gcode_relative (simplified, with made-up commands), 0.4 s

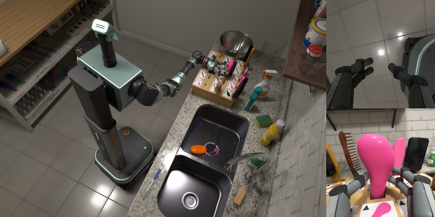R 673 -419 1060, 16 -99 0, -99 -16 -2, 42, tips 0 -32 145, 12 32 146, -12 22 146. L 132 352 385, 7 13 -99, -2 -99 -13, 32, tips 0 25 145, 12 -24 147, -12 -23 146. Base. Camera -447 -728 2193, 44 33 -84, 64 -77 4

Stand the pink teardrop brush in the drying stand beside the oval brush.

T1 G91 G1 X-0.6 Y-0.2 Z-5.9 A0.0 B0.0 C0.0 S29.1
T1 M100 (thumb) 0.0 -22.1 5.9
T1 M100 (index) 0.0 17.2 3.7
T1 M100 (middle) 0.0 17.6 5.6
T2 G91 G1 X0.0 Y0.0 Z0.0 A0.0 B0.0 C0.0 S32.4
